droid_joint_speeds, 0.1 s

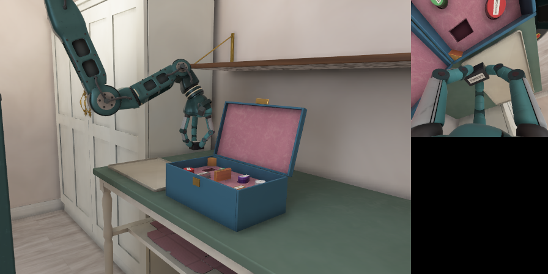R joints 8 14 104 -25 -91 -139, 480 -91 150, -2 7 -100, -57 82 7, 28, tips 0 -23 152, 19 11 152, -19 11 152. Torso joints 719. Base. Camera -91 -983 349, 56 81 -17, 83 -56 2

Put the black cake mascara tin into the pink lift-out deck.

[0.55, 0.11, -0.33, 0.33, 0.41, -0.41, 0.91, 0.000, 0.000, 0.000, 0.000, 0.000, 0.000, 0.000, 0.000, 0.000, 0.000, 0.000, 0.000, 0.00]
